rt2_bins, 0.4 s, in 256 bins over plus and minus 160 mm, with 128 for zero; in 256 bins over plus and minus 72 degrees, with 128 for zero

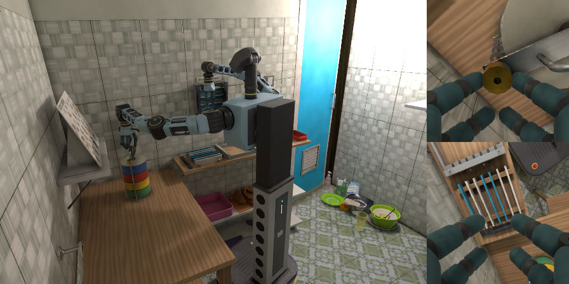R 404 -20 450, 0 0 -100, -80 60 1, 22, tips 19 -19 131, 19 19 131, -19 19 131, -19 -19 131. L 580 458 258, 0 0 -100, -56 83 0, 21, tips 18 18 131, 19 -19 131, -19 -10 128, -19 9 128. Base. Camera -806 987 817, 71 -60 -37, -66 -75 -5

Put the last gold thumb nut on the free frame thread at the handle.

0 128 128 128 128 128 128 204 128 128 128 128 128 128 128 128 128 128 128 128 130 118 128 128 128 60 243 128 125 127 128 132 127 128 132 126 128 125 127 128 128 128
